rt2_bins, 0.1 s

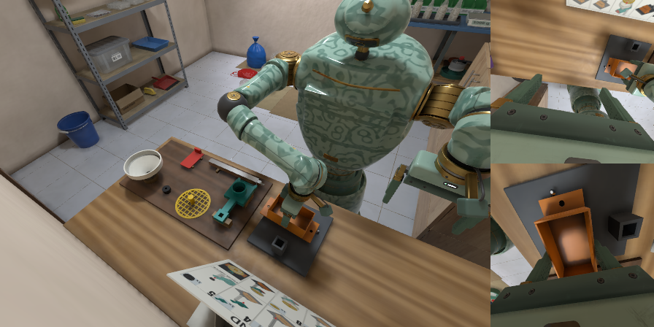R 492 4 68, 1 -13 -99, 100 5 0, 73. L 481 264 301, 0 0 -100, 0 -100 0, 110. Base. Camera 869 161 719, -52 -45 -72, -60 80 -7

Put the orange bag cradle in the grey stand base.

0 129 127 133 135 129 128 100 128 128 128 128 128 128 0 128 128 128
